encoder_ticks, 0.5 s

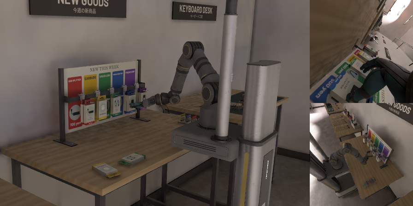R joints 24 40 0 116 -69 -70 -57, 558 -36 150, 97 1 -25, 0 100 3, 68, tips 13 -1 104, 18 80 106, 4 80 105. Torso joints 575. Base. Camera -687 1516 622, 57 -79 -22, -81 -59 3
2326,2500,2048,3370,1264,1254,1399,68,13,-1,104,18,80,106,4,80,105,575,0,0,2048

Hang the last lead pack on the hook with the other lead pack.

2238,2385,2093,3460,1196,1454,1818,70,13,-1,105,18,80,106,4,81,105,575,0,0,2048
